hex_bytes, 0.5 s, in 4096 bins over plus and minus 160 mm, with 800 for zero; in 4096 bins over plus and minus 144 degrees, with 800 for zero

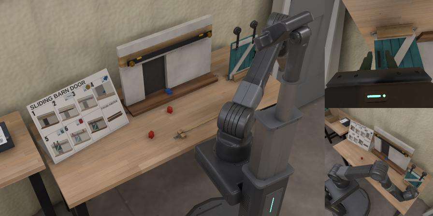R 479 1304 1795, -36 71 61, -86 -1 -50, 35. Base. Camera 1430, -3 67 74, 100 4 0

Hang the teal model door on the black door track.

7F87F97FE7FD8037FCAEC800800800
